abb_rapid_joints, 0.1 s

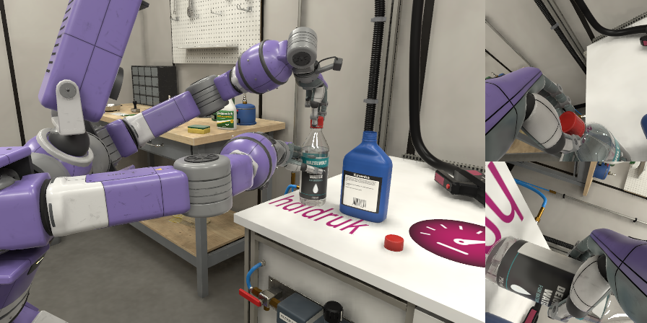R joints 128 -15 -92 60 36 -28 -16, 641 328 106, 92 20 -34, -21 98 0, 64, tips 15 7 125, 21 86 125, 4 86 125, -13 85 122. L joints 150 33 -86 63 52 -115 80, 643 330 243, 6 13 -99, -37 -92 -14, 32, tips 15 -18 124, 24 -65 126, 6 -65 126, -10 -40 66. Torso joints 265. Camera 465 -666 393, -2 96 -26, 100 2 0
T_ROB_R: MoveAbsJ [128.5,-15.3,-92.5,59.9,35.6,-28.0,-16.3], vmax, fine, tool0;
T_ROB_R: g_MoveTo 63.6;
T_ROB_R: Set_thumb [15.1,7.4,124.7];
T_ROB_R: Set_index [20.5,85.8,125.5];
T_ROB_R: Set_middle [3.7,86.2,125.4];
T_ROB_R: Set_ring [-12.8,85.4,121.8];
T_ROB_L: MoveAbsJ [150.4,32.6,-86.3,63.4,51.8,-114.6,80.3], vmax, fine, tool0;
T_ROB_L: g_MoveTo 31.7;
T_ROB_L: Set_thumb [15.0,-18.2,124.2];
T_ROB_L: Set_index [23.8,-64.9,125.6];
T_ROB_L: Set_middle [6.0,-64.8,125.6];
T_ROB_L: Set_ring [-9.8,-40.3,65.6];
Set_torso [265.4];

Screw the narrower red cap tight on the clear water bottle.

T_ROB_R: MoveAbsJ [128.4,-15.4,-92.4,59.8,35.5,-27.9,-16.3], vmax, fine, tool0;
T_ROB_R: g_MoveTo 48.9;
T_ROB_R: Set_thumb [17.2,43.9,118.2];
T_ROB_R: Set_index [20.1,66.3,123.4];
T_ROB_R: Set_middle [4.1,75.4,124.0];
T_ROB_R: Set_ring [-12.5,80.7,121.6];
T_ROB_L: g_MoveTo 28.7;
T_ROB_L: Set_thumb [15.0,-20.2,124.2];
T_ROB_L: Set_index [23.8,-63.9,125.6];
T_ROB_L: Set_middle [6.0,-63.8,125.6];
T_ROB_L: Set_ring [-9.9,-40.4,65.1];
